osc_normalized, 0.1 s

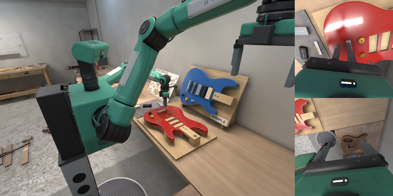R 387 -570 542, 0 0 -100, 0 -100 0, 110. L 585 107 120, 0 -1 -100, -42 -91 1, 22. Base. Camera -19 -737 655, 42 81 -41, 87 -49 -6

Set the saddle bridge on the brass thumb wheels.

[0.000, 0.000, 0.000, 0.000, 0.000, 0.000, -1.00, -0.026, 0.136, -0.003, -0.005, -0.002, 0.061, 0.59, 0.000, 0.000, 0.000]
